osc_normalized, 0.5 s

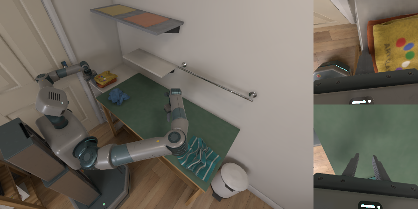R 637 -326 136, 0 0 -100, 94 -35 0, 45. L 522 605 20, 13 0 -99, 99 1 13, 0. Base. Camera 59 -665 995, 52 44 -73, 66 -75 2

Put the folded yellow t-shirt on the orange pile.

[0.000, 0.000, 0.000, 0.000, 0.000, 0.000, 0.30, 0.095, -0.006, -0.001, 0.000, 0.000, 0.000, 0.99, 0.000, 0.000, 0.000]
